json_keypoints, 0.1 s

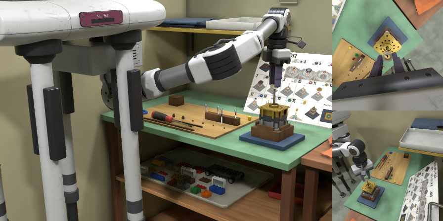R 664 -329 995, -1 0 -100, -60 -80 0, 27. Base. Camera -696 -983 1309, 73 62 -27, 64 -77 -2
{"arm": {"points": [665.1, -329.3, 1115.1, 678.0, -309.8, 995.1, 649.6, -347.7, 995.2]}, "base": [0.0, 0.0, 0.000]}

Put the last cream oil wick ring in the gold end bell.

{"arm": {"points": [665.6, -329.3, 1109.5, 677.8, -310.8, 989.5, 650.9, -346.8, 989.6]}, "base": [-0.1, -0.2, 0.000]}
